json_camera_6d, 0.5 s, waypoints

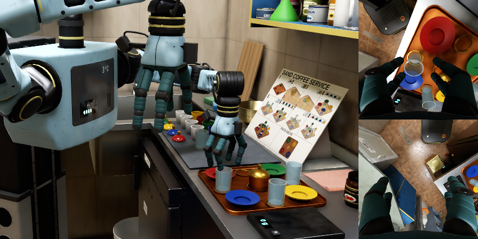R -25 -10 755, -3 96 27, 37 -24 90, 112, tips 19 -66 131, 19 66 131, -19 66 131, -19 -66 131. L 127 116 1236, -3 96 26, 74 -15 65, 56, tips 18 36 131, 19 -36 131, -19 -36 131, -19 35 131. Base. Camera 526, 3 -96 -27
{"right": {"position": [-0.025, -0.010, 0.755], "rotation": [-0.929, -0.128, 0.347, 0.368, -0.237, 0.899], "gripper": 0.112, "thumb": [0.019, -0.066, 0.131], "index": [0.019, 0.066, 0.131], "middle": [-0.019, 0.066, 0.131], "ring": [-0.019, -0.066, 0.131]}, "left": {"position": [0.127, 0.116, 1.236], "rotation": [-0.670, -0.216, 0.710, 0.742, -0.155, 0.653], "gripper": 0.056, "thumb": [0.018, 0.036, 0.131], "index": [0.019, -0.036, 0.131], "middle": [-0.019, -0.036, 0.131], "ring": [-0.019, 0.035, 0.131]}, "base": [0.000, 0.000, 0.000]}

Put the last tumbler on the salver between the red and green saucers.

{"right": {"position": [-0.025, -0.011, 0.756], "rotation": [-0.929, -0.128, 0.347, 0.368, -0.235, 0.899], "gripper": 0.112, "thumb": [0.019, -0.066, 0.131], "index": [0.019, 0.066, 0.131], "middle": [-0.019, 0.066, 0.131], "ring": [-0.019, -0.066, 0.131]}, "left": {"position": [0.119, 0.048, 1.418], "rotation": [-0.670, -0.219, 0.710, 0.742, -0.154, 0.653], "gripper": 0.057, "thumb": [0.018, 0.036, 0.131], "index": [0.019, -0.036, 0.131], "middle": [-0.019, -0.036, 0.131], "ring": [-0.019, 0.036, 0.131]}, "base": [0.000, 0.000, 0.000]}
